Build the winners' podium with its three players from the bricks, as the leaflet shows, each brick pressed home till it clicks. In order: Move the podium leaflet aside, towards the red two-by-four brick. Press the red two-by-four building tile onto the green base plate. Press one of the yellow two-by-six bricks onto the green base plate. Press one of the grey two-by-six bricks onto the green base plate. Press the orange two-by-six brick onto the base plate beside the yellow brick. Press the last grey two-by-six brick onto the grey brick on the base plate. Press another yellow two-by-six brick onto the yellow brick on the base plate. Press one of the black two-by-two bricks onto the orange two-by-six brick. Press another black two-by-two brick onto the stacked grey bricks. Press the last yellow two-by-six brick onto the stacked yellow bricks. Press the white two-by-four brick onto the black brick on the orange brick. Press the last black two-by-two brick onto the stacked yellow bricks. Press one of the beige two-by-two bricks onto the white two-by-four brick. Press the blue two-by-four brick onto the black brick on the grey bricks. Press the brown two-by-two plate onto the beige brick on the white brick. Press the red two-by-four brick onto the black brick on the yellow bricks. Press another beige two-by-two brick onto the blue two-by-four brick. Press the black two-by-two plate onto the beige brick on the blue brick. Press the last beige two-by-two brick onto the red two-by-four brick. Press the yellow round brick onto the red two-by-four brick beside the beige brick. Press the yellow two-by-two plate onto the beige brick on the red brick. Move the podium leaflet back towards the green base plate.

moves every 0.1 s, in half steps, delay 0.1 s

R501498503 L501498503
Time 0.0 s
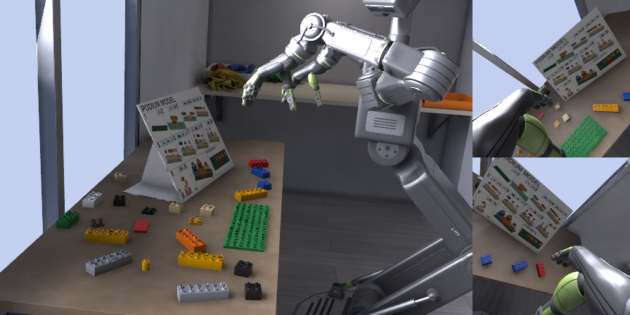C516 R555574689500600500407500536096t515488623i521606624m504606625r487607622l472604602e572519755 L523562596500600499594500465096t515512623i521394624m504394625r487393622l472396602e603532540

B501503503
B502509511
R498500499 B504519522
B505529533
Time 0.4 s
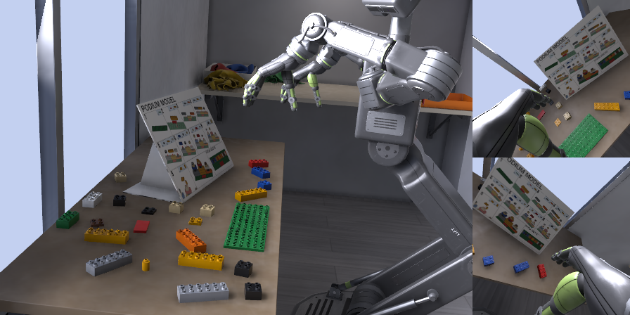C516 R553574684499600500406500533096t515488623i521606624m504606625r487607622l472604602e567519750 L524562590500600499595500468096t515512623i521394624m504394625r487393622l472396602e605532536

B507537543
B508544551
B509550558
B509555564
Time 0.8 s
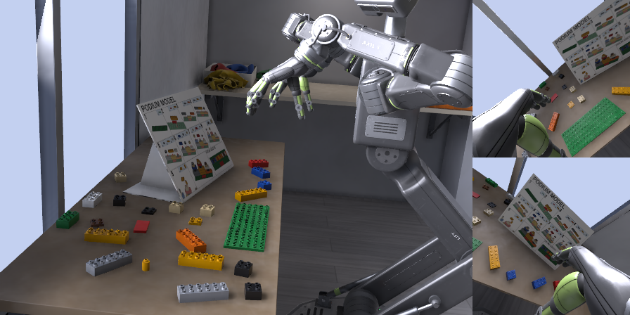C516 R541574656500600500402500519096t515488623i521606624m504606625r487607622l472604602e546519724 L526562559500600499598499482096t515512623i521394624m504394625r487393622l472396602e615532519

B509558568
B509560569
B509560568
B509557566
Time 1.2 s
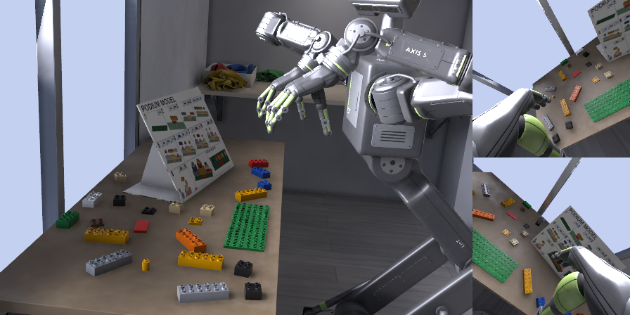C516 R533574616500600500400500499096t515488623i521606624m504606625r487607622l472604602e524519684 L538563518501600500600499502096t515512623i521394624m504394625r487393622l472396602e633532497

B509553562
B508548557
B507542549
B507535541
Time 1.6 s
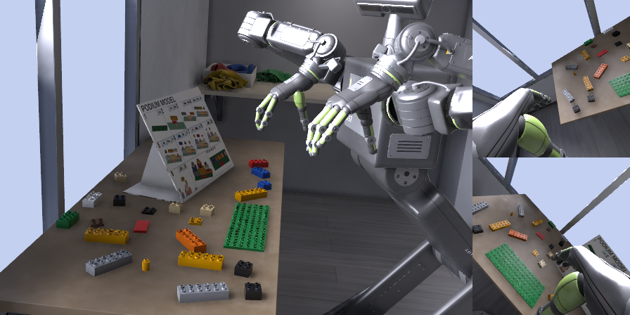C516 R532574582500600500402500482096t515488623i521606624m504606625r487607622l472604602e512519648 L554563487501600500598499520096t515512623i521394624m504394625r487393622l472396602e651532482

B506526531
B503517520
hold
hold
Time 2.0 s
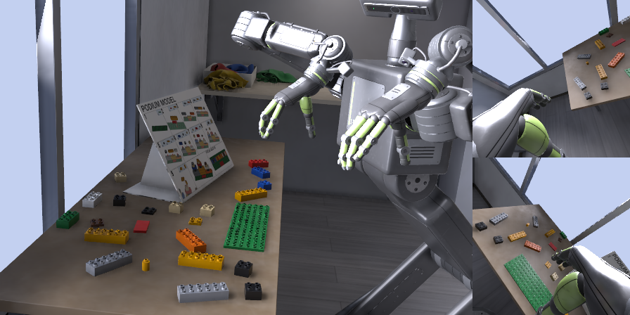C516 R534574569500600500403500475096t515488623i521606624m504606625r487607622l472604602e509519634 L562563475501600500597500526096t515512623i521394624m504394625r487393622l472396602e659532477

hold
hold
hold
hold
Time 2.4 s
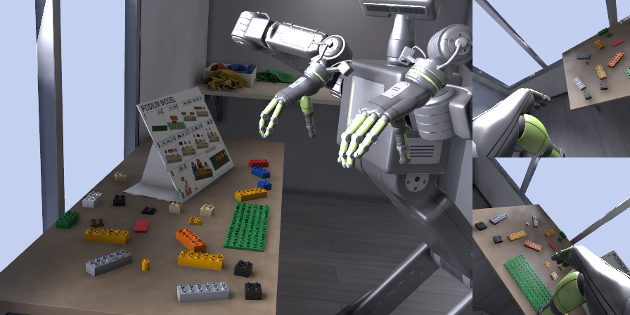C516 R534574570500600500403500476096t515488623i521606624m504606625r487607622l472604602e509519634 L562562476501600500597499526096t515512623i521394624m504394625r487393622l472396602e659532477

hold
hold
hold
hold
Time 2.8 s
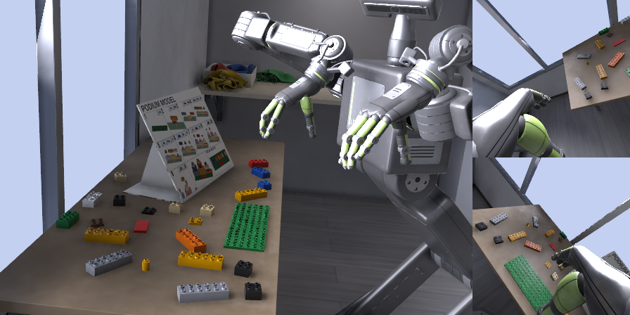C516 R534574570500600500403500476096t515488623i521606624m504606625r487607622l472604602e509519634 L562562476501600500597500526096t515512623i521394624m504394625r487393622l472396602e659532477

R483496520501504498500t500504501i500496501m500495500r500495500l500497502e505482531
R464492541501506496500t500512501i500488501m500488500r500488500l500491505e506480567
R446488565502510494500t500511501i500486501m500488500r500488500e500498599
R435486580501512492500t500513500i500488500m500488500r500488500l501491504e501520614
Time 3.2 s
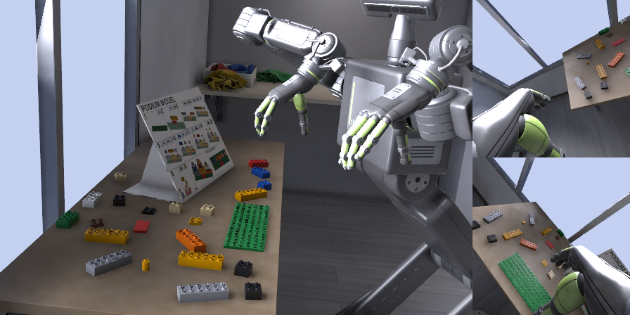C516 R527573578502600501402502480082t515498624i521594626m504596625r488596622l472597606e509517647 L562562476500600500597500526096t515512623i521394624m504394625r487393622l472396602e659532477

R428484586501514490500t500512500i500489500m500488500r500488500l501490503e508528620
R426484588503514490500t500512500i500489500m500488500r500488500l501490502e518530615
R426484586503514490500t500513500i500489500m500488500r500488500l500486501e527530607
R426484586502514492500t500501500i500498500m500496500r500494500l500494500
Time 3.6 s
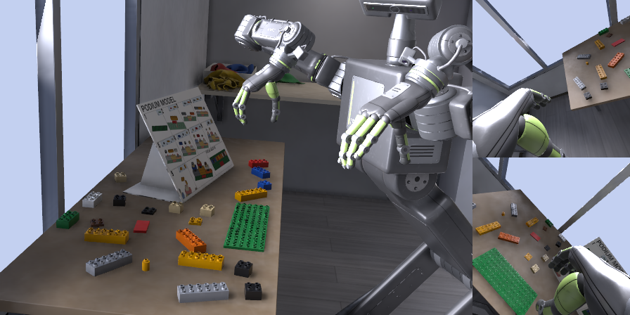C516 R512570596510599501401510490054t515512624i521581626m504582625r488582622l473584609e513524672 L562562476501600500597500526096t515512623i521394624m504394625r487393622l472396602e659532477

R426484588501516492500t500509499i500496499m500498499r500495500l500495500
R426486588501516492500t500502500i500495500m500495500r500496500l500497500
R426486588501514492500t500504500i500495500m500495500
R426484588501514492500t500502500
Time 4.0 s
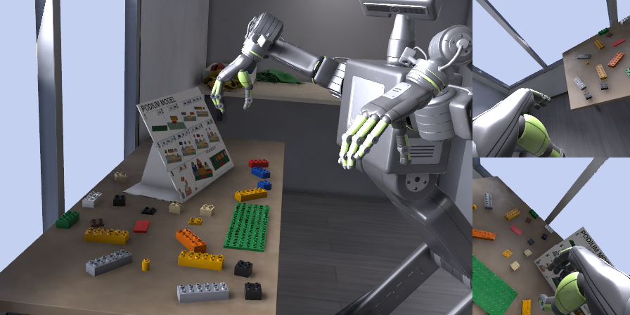C516 R497567615517599499401517501044t515517624i521575625m504576625r488576622l473578609e521531689 L562562476501600500597500526096t515512623i521394624m504394625r487393622l472396602e659532477

R424484587501514492500t501512498i500495499
R426484586501514492500t500502500i500499500m500499500e526510531
R426486588501514492500t500507499i500496499m500497499e522506524
R426484586501514492500t499495501i500502500m500499500e514504515
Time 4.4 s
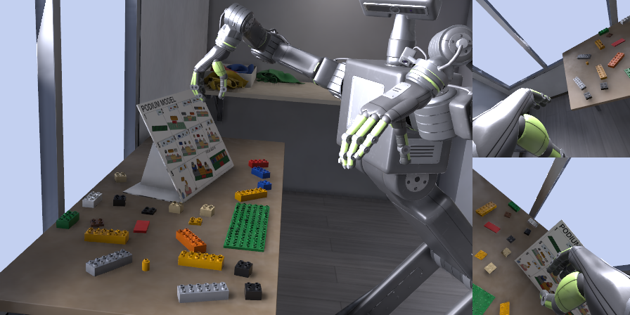C516 R481563633524597497403524511035t515523624i521572625m504574625r488575622l473577609e526534697 L562562476501600500597500526096t515512623i521394624m504394625r487393622l472396602e659532477

R426484586501514492500
R426484586499516491500i500503501
R426486588499516491500
R426486588498514493500
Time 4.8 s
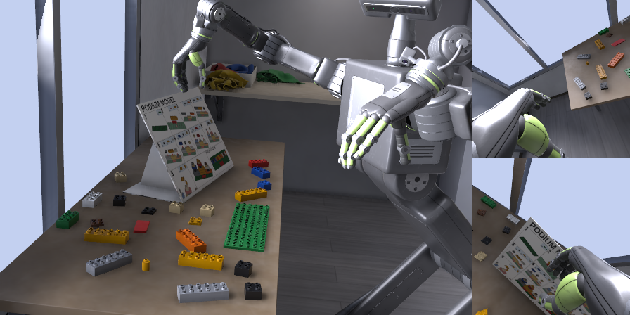C516 R466560652530595493407531521040t515519624i521575626m504574625r488575622l473577609e527535697 L562562476501600500597500526096t515512623i521394624m504394625r487393622l472396602e659532477

R426486586500514494500
R428490582500514494500e476482469
R437506572500512494500
R450522559499510496500
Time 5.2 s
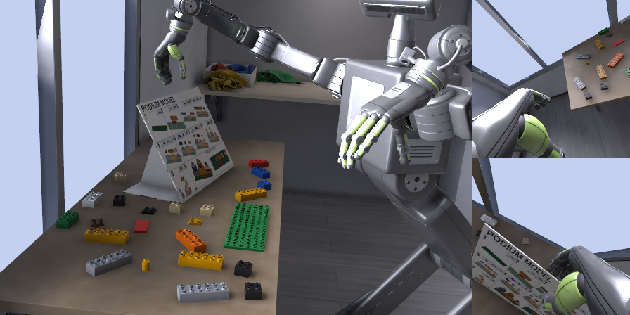C516 R451559670535593488412537529040t515519624i521575626m504574625r488575622l473577609e522533692 L562562476501600500597500526096t515512623i521394624m504394625r487393622l472396602e659532477

R468530534499506497500
R486528512
R496516501
R500506500
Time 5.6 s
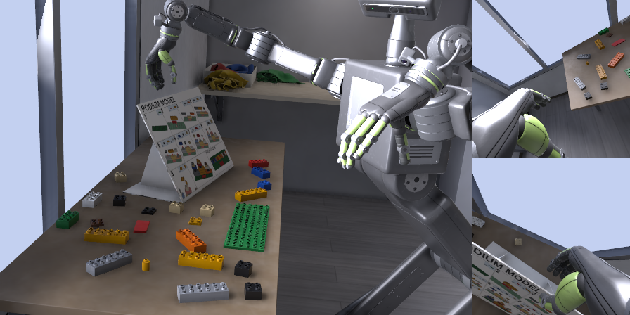C516 R447565674536592486413539531040t515519624i521575626m504574625r488575622l473577609e520535690 L562562476501600500597499526096t515512623i521394624m504394625r487393622l472396602e659532477

hold
hold
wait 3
R502496501
hold
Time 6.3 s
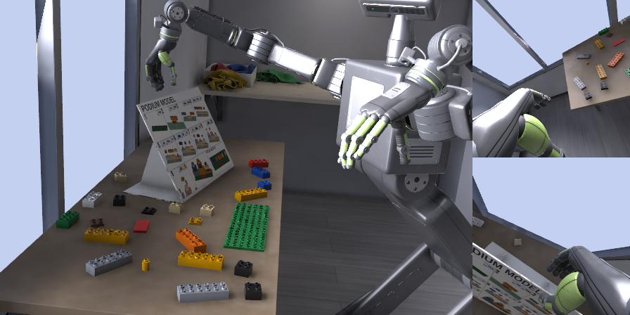C516 R447565674536592487413538531040t515519624i521575626m504574625r488575622l473577609e520535690 L562562476501600500597499526096t515512623i521394624m504394625r487393622l472396602e659532477

hold
R501498498
hold
R505508497t501504500i500497500m500499500r500495500l500495500
R516528497t501515497i500492498m500496499
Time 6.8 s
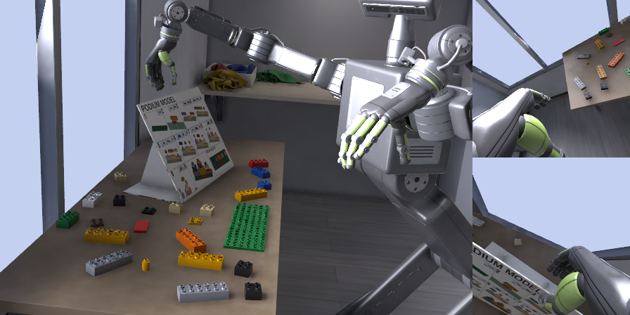C516 R447565674536592487413538531039t515520624i521574626m504574625r488574622l473576609e521535691 L562562476501600500597499526096t515512623i521394624m504394625r487393622l472396602e659532477

R525544495500502500500t501506499i500496499m500499500
R527548494t501516496i500491498m500495499r500498500
R523542493t500499502i500498501m500496501r500495500l500495500
R517530493r500495500
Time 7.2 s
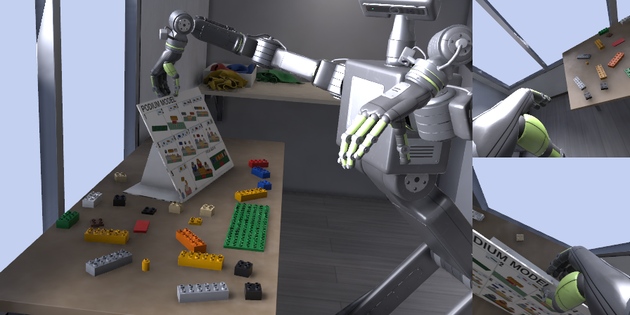C516 R452575673535593487413538532018t516534622i521565624m504569625r488569622l473571609e525540697 L562562476501600500597500526096t515512623i521394624m504394625r487393622l472396602e659532477

R510516495t499496502i500499501m500496500r500495500l500495500
R505506497t500502500i500496500m500495500r500495500l500495500
Rt500504500i500495500m500495500r500495500l500495500
Rt500504500i500496500m500495500r500495500l500495500
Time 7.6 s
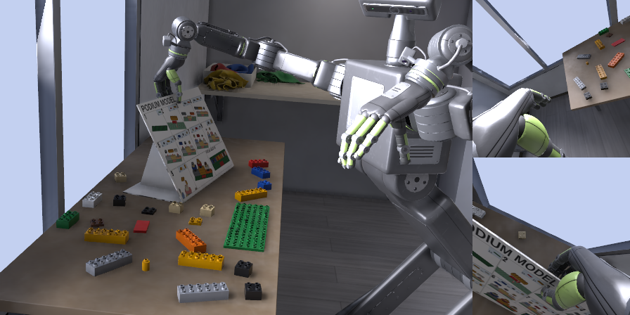C516 R454577672536592486413538532017t515531624i521563625m504564625r488562622l472564609e526541698 L562562476501600500597500526096t515512623i521394624m504394625r487393622l472396602e659532477

Rt500503500i500496500m500495500r500494500l500495500
Rt500504500i500495500m500495500r500495500l500495500
Rt500504500m500495500r500494500l500495500
Rt500504500i500495500m500495500r500494500l500495500
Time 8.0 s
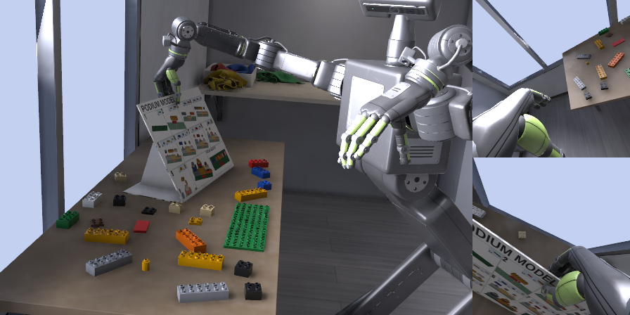C516 R454577672536592486413538532007t516536624i521558625m504558625r488556622l472558609e526541698 L562562476501600500597500526096t515512623i521394624m504394625r487393622l472396602e659532477

Rt499504500i500495500m500495500l500495500
Rt499504500i500495500m500495500r500499499
Rt500502499i500498499m500499499r500498499l501496500
Rt502514494i499494497m500497498r500497498l501498499
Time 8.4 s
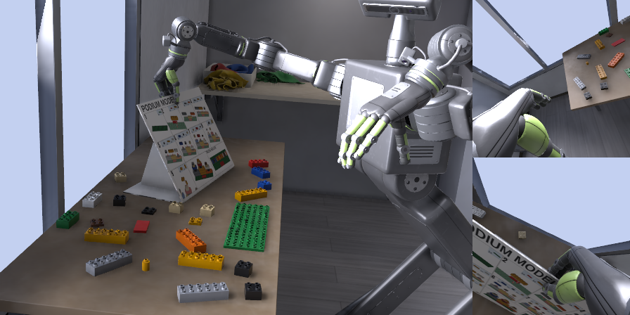C516 R453577672536592486413538532001t515537625i521553626m504553626r487554622l472554610e526541698 L562562476501600500597499526096t515512623i521394624m504394625r487393622l472396602e659532477

R507496498t503527487i499488494m500494496r501496498l501497499
R514490496t504533483i499485493m500492496r501495498
R524482491i499485493
R535476488i499484492m501492496
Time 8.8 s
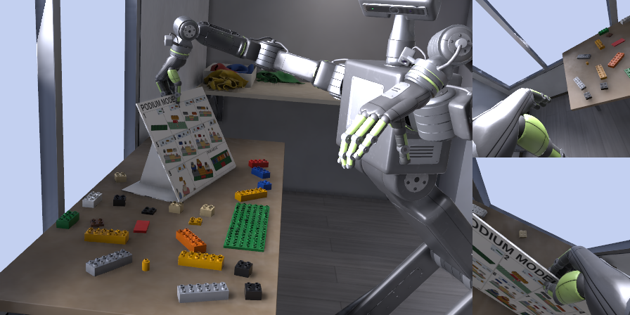C516 R456576671536592486413538532000t515540623i521553625m503553625r488552622l472553609e528541700 L562562476501600500597499526096t515512623i521394624m504394625r487393622l472396602e659532477

R540468486e517486514
R540464486i502483492
R531458489i503482492
R515450499
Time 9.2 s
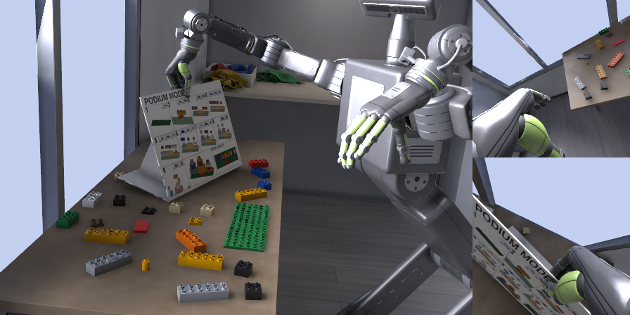C516 R464569669535593486413538532000t516541623i519554625m504552624r488550621l473551609e531539703 L562562476501600500597499526096t515512623i521394624m504394625r487393622l472396602e659532477

R507448525501506498500
R509456564501516498500
R514472595500522500500
R516484608500524500500
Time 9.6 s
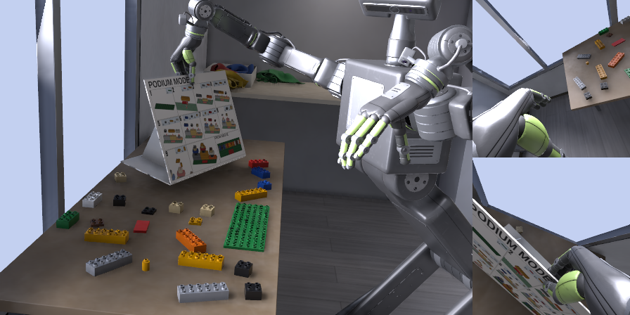C516 R466561680534592483417538540000t517541623i521553625m504552624r488550621l473551609e534538705 L562562476501600500597499526096t515512623i521394624m504394625r487393622l472396602e659532477

R515492610502526501500t501530484r500498500
R516494608503526499500
R517496606501526498500
R517498606500526500500
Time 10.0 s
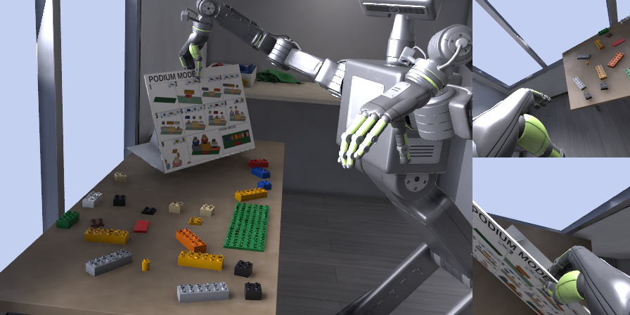C516 R470560704531592477426538556000t516541623i521553625m504552624r488550622l473551609e540540709 L562562477501600500597500526096t515512623i521394624m504394625r487393622l472396602e659532477

R516510595502522501500
R513526578502518501500t501530485r501497499
R507534551500512500500
R503532524500506500500
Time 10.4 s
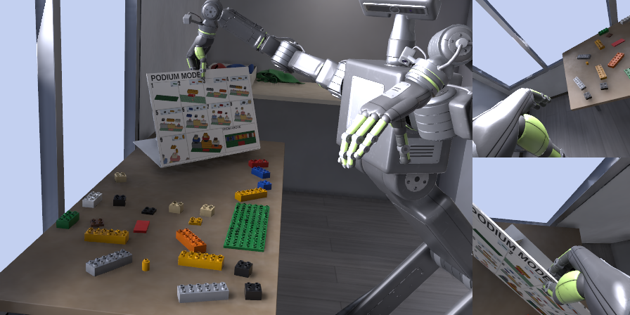C516 R473565721527592473435538565000t516541623i521554625m504552624r488549621l473551609e544543712 L562562477501600499597500526096t515512623i521394624m504394625r487393622l472396602e659532477

R501526504
R501522498
R492518504
R482518517e487492494
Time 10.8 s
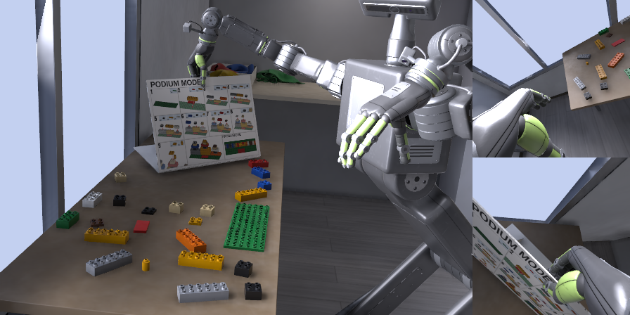C516 R472571722526592473435538566000t516541624i521553625m504552624r488549622l473551609e545544713 L562562476501600499597500526096t515512623i521394624m504394625r487393622l472396602e659532477

R471518524e481486488
R467518530e474490483
R469518526t500530484
R474518521
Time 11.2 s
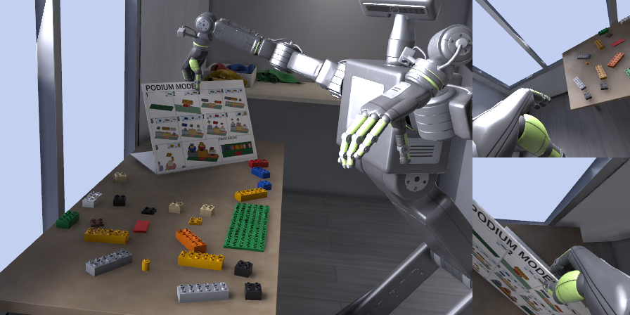C516 R466575728527592472435538566000t516541624i521553625m504552624r488550622l473551609e540542709 L562562477501600499597500526096t515512623i521394624m504394625r487393622l472396602e659532477

R483514514
hold
hold
R501498498t500529485r500495498
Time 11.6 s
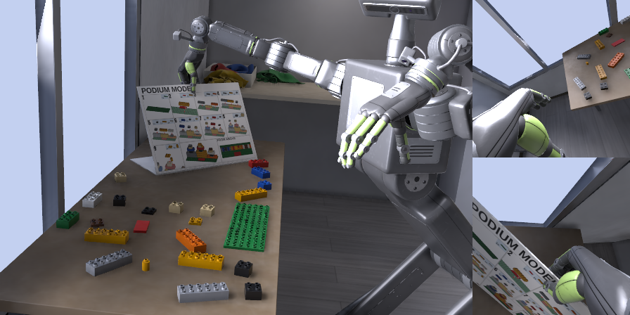C516 R464577730526592473435538566000t516541623i521553625m504552625r488551622l473551609e538542708 L562562477501600499597500526096t515512623i521394624m504394625r487393622l472396602e659532477

hold
Lm500501500
Li498500500m500515500r500508501l500501501
Li496500500m500547485r500538496l502520507
Li495500500m501555465r502563471l505552498
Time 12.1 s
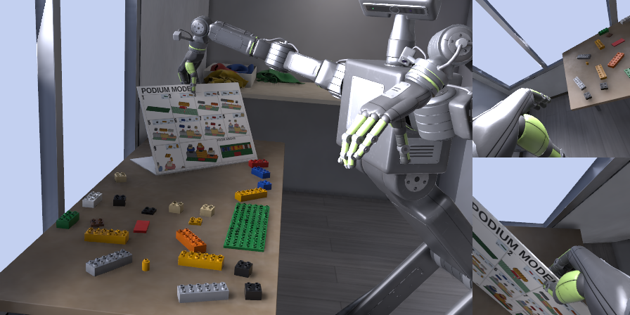C516 R464577730526592473435538566000t516541623i521553625m504552625r487550622l473551609e538542708 L562562477501600500597500526093t515512623i519394624m504414624r487406623l472400605e659532477

Lm502542453r502554450l507563471
Li498500500m502518464r502527451l505542452
Lr501505473
Rt499528485r501495498l501499500 Ll500500482
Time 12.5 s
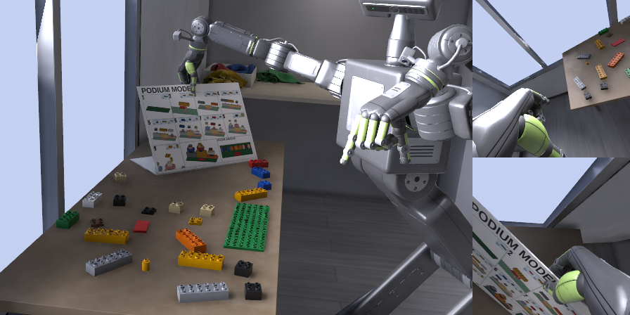C516 R464577730526592473435538566000t516541623i521553625m504552625r487550622l473551609e538542708 L562562477501600499597500526072t515512623i516395624m506456576r490460569l478462565e659532477

Lr501500498
Rt499515494i499490496m500496498r501497499 L490506505t500489501i500511501m500500499r500500498l501499498
R499496497t501500500i500499500m500499500r500501500l499500500 L473514519500502500500
R499496497t500498500i500502500m500502500r500502500l500501499 L454526533t500487501i500513500
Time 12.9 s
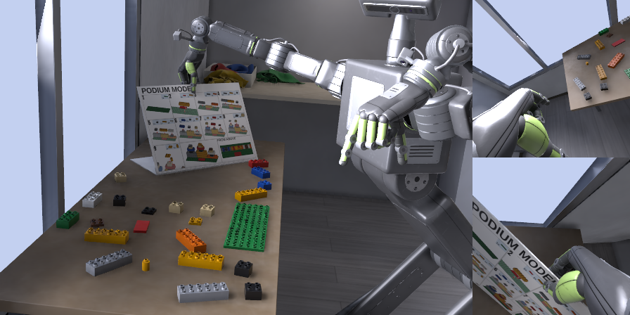C516 R464577731526592473435538566000t516540624i521554625m504553625r487551622l473551609e538542708 L559564478501600499597500525058t515504624i516404625m506456574r490460566l479461560e656532475

R499496497t500496500i500504500m500504500r500504500l500504500 L437536545500504500500t500490496i499513489
Rt499490500i500511500m500507499r500518501l499513501 L429542553500504500500t500488490i500514484
Rt499478500i500523499m500518499r500521500l499524501 L425544556500506500500t501487483i501511484
R499494497t499479500m500522500r500524499l499522501 L429542553i501503493
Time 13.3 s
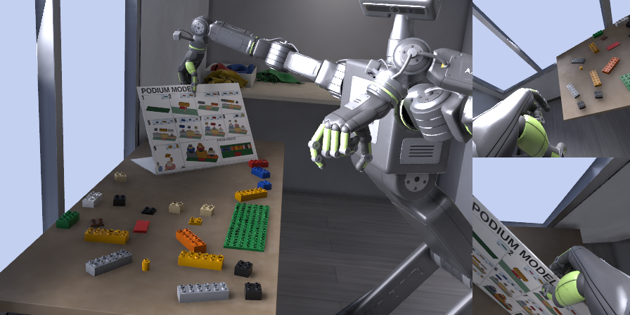C516 R464577730526593473435538566019t515529624i521566625m504561624r487566623l472564610e538542708 L545572489501600499598499522034t516488615i516421610m506456574r490460566l479461560e636539462

R500486500t500485500i500514500m500517501r501514498 L434538548502504501500t500496492i500502498e352632457
R500478500m500509501l501509499 L437534545t499498500i500502499e367610483
R500466500 L434536550499504502500t499500500i500500499
R499454502 L429540559497506501500t500499499i500500499
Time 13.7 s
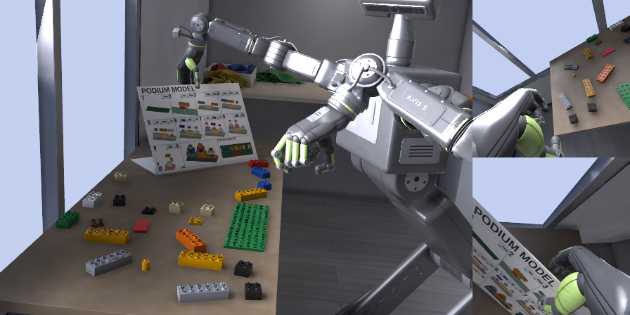C516 R463573731526592473435538566049t515515624i521580625m504578625r488580621l472581609e536540706 L530581500500600500598500520029t516484609i516424607m506456574r490460566l479461560e606563457

R497446503 L424544562500506500500
R497442503 L422544561500506500500
R498450499504500501500 L422544559
R503464497508500507500t500503500i500498500m500498500r500498500l500497500 L422544559499504502500
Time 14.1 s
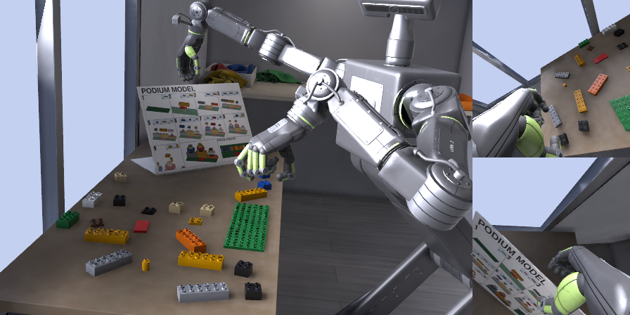C516 R462562731526593473435537566050t515514624i521580625m504579625r488580621l472582609e532534702 L513590513501600500599499516029t516483607i516423607m506456574r490460566l479461560e582575465

R505476497515500513500t500506500m500499500r500496500l500496500 L424544560499506502500
R507482498519500519500t500502500i500499500r500499500l500498500 L426542560501506503500
R508486496521500521500t500505500i500497500m500498500r500498500l500499500 L424544560501506503500
R508490494521500521500t499500500i500499500m500499500 L423544557
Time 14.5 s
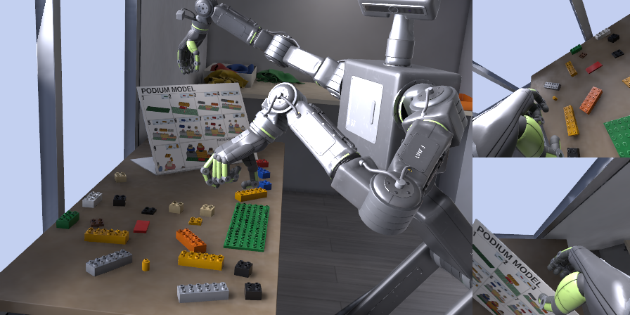C516 R463559732514598486432520570044t515518624i521578625m504577625r488578621l472579609e540539709 L496600527501600500599499512029t516483607i516423607m506456574r490460566l479461560e566582476

R506492494519500519500t500505500i500497500m500499500 L420544559501504503500
R504496493516500516500t500499500m500499500 L420544559501506503500
R504496495511500512500i500499500 L422544559
R503496497508498509500 L423544557501504503500
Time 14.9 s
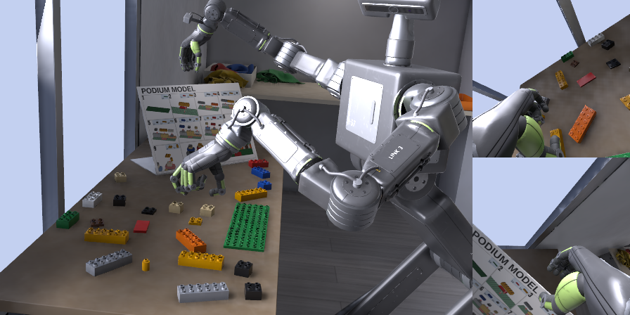C516 R463559731502600498430503572041t515520624i521575625m504576625r488576621l472578609e547543713 L479610540501600500600499509029t516483607i516423607m506456574r490460566l479461560e554586490

R504496499505500506500 L421544557501506503500e453502567
R505498497501500503500 L421544557e455496570
L423544557501504503500
L422546559501504503500
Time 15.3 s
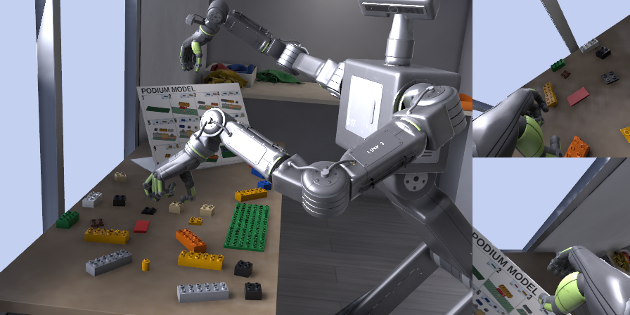C516 R463559731500600500430500572042t515519624i521575625m504575625r488576621l472578609e549544714 L462620553501600500600499505029t516483607i516423607m506456574r490460566l479461560e544586506

R503496499 L429544553501504503500
L438540543501504503500
L455534528
L476528515e489492534
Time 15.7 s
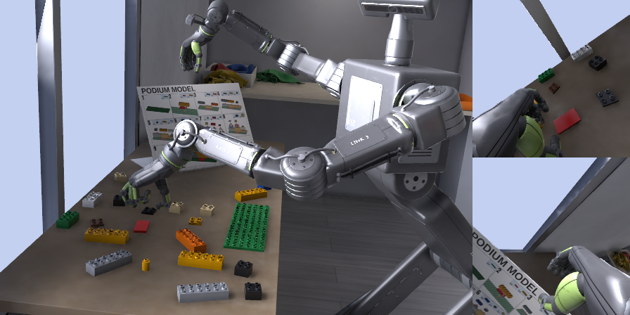C516 R463559731500600500430500571042t515519624i521575625m504575625r488576621l472578609e549544714 L449629563501600499600499502029t516483607i516423607m506456574r490460566l479461560e538584522

L489518503e494492513
L497506497501500503500
hold
hold
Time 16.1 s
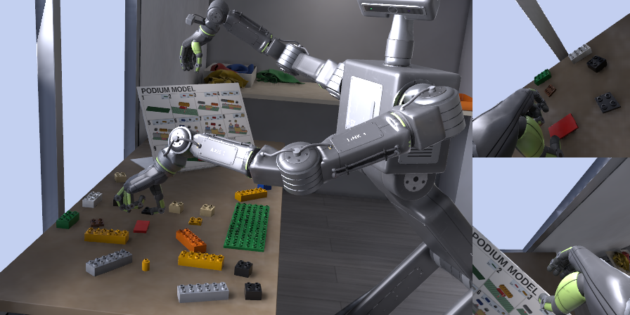C516 R463558731500600500430500571042t515519624i521575625m504575625r488576621l472578609e548544714 L447632564500600500600500502029t516483607i516423607m506456574r490460566l479461560e537583524

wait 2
L503496497
R505496497
L503496497
hold
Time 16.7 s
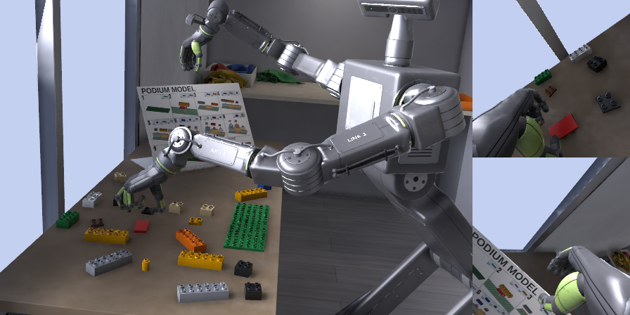C516 R463558731500600500430500571042t515519624i521575625m504575625r488576621l472578609e549544714 L447632564500600500600500502029t516483607i516423607m506456574r490460566l479461560e537583523

hold
L504516499t500499500i500502501
L506534502t500498500i500502500
L506540502i500500501e503508509
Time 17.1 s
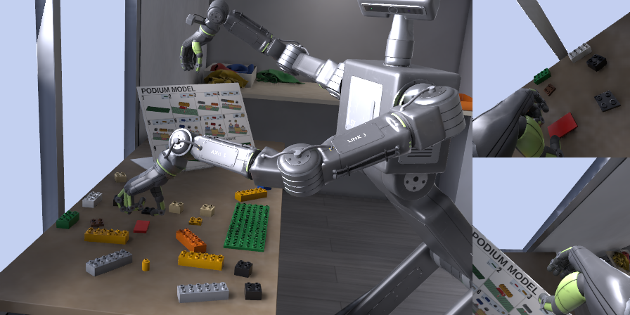C516 R463558731500600500430500571042t515519624i521575625m504575625r488576621l472578609e549544714 L448635564500600500600500502027t516483607i516424608m506456574r490460566l479461560e538584524

L503534503i500501500e500498506
L502524501i500500499e499494504
L503512499t501495500i501505500e499496502
L503504499e499496502
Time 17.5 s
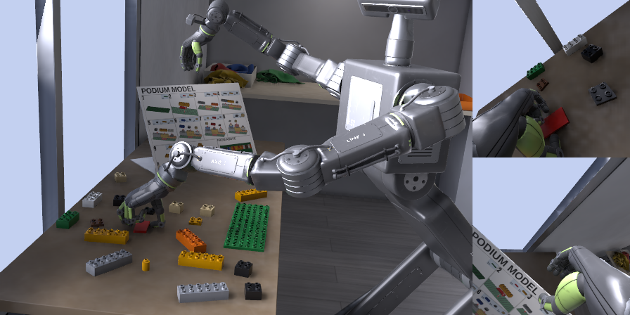C516 R463559731500600500430500571042t515519624i521575625m504575625r488576621l472578609e549544714 L448641564500600500600500502024t516481607i516426607m506456574r490460566l479461560e537584524

Li501505501
Li500505500
Li500505500
Lt500498500i500505500
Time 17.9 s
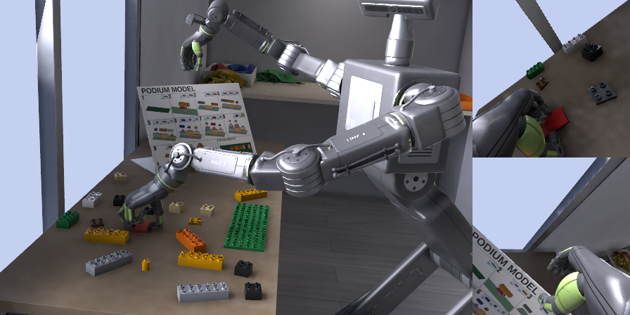C516 R463558731500600500430500571042t515519624i521575625m504575625r488576621l472578609e549544714 L448642564500600500600500502017t517477607i517432608m506456574r490460566l479461560e537584524

Lt500501500i500501500
Lt500497498i500503498m500500499r500500499l500500499
Lt500493497i501507497m500500497r500500497l500500497
Lt501490497i502509496
Lm500500497r500500497l501500497
